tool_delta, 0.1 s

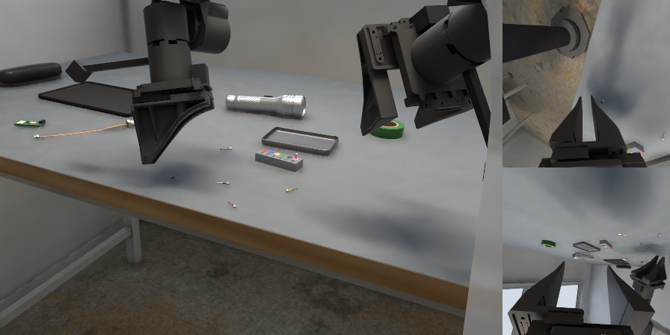R 178 174 531, -26 57 78, -94 2 -34, 75. L -134 244 582, 13 91 -39, 6 38 92, 16. Camera 1085, 1 40 91, 100 -3 0

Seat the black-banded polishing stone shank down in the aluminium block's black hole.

R500500500 L494506499507488528501
